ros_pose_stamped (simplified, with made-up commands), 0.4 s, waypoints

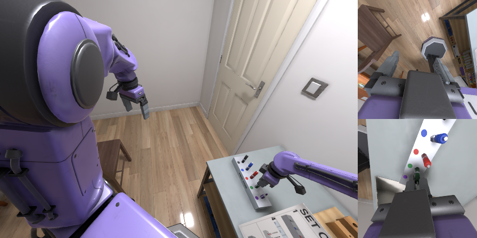R 526 -202 120, 0 0 -100, 96 -29 0, 14. L 382 412 422, 0 0 -100, 0 -100 0, 94. Base. Camera 122 43 758, 63 37 -68, 51 -86 0
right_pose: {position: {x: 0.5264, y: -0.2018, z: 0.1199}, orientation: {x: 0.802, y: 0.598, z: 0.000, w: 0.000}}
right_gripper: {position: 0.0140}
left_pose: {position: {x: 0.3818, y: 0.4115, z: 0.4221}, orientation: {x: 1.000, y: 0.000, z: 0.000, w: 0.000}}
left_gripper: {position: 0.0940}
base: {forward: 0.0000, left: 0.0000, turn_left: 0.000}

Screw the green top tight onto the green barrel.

right_pose: {position: {x: 0.5254, y: -0.2023, z: 0.1199}, orientation: {x: 0.802, y: 0.598, z: -0.001, w: 0.000}}
right_gripper: {position: 0.0290}
left_pose: {position: {x: 0.3818, y: 0.4111, z: 0.4224}, orientation: {x: 1.000, y: 0.000, z: 0.000, w: 0.000}}
base: {forward: 0.0002, left: 0.0000, turn_left: 0.000}
